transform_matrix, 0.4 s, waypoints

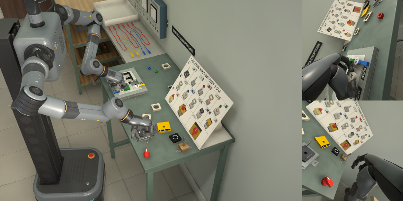R 541 -402 142, 17 -31 -93, 97 22 10, 39, tips 17 8 116, 27 84 117, 6 44 75, -13 40 67. L 396 119 23, 18 36 -92, -97 21 -11, 12, tips 16 -26 107, 25 -64 109, 6 -44 67, -13 -42 60. Camera 538 -1415 1292, 2 74 -67, 100 -4 -1
right matrix: -0.174 0.971 0.166 0.541 0.924 0.219 -0.314 -0.402 -0.341 0.099 -0.935 0.142; gripper: 0.039; thumb: 0.017 0.008 0.116; index: 0.027 0.084 0.117; middle: 0.006 0.044 0.075; ring: -0.013 0.040 0.067
left matrix: -0.151 -0.971 0.184 0.396 -0.910 0.209 0.358 0.119 -0.386 -0.114 -0.915 0.023; gripper: 0.012; thumb: 0.016 -0.026 0.107; index: 0.025 -0.064 0.109; middle: 0.006 -0.044 0.067; ring: -0.013 -0.042 0.060

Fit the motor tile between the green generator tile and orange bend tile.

right middle: 0.006 0.044 0.074; ring: -0.013 0.040 0.066
left matrix: -0.150 -0.971 0.185 0.396 -0.910 0.209 0.359 0.119 -0.387 -0.114 -0.915 0.022; gripper: 0.018; thumb: 0.017 -0.020 0.107; index: 0.025 -0.067 0.109; middle: 0.006 -0.044 0.068; ring: -0.014 -0.042 0.060
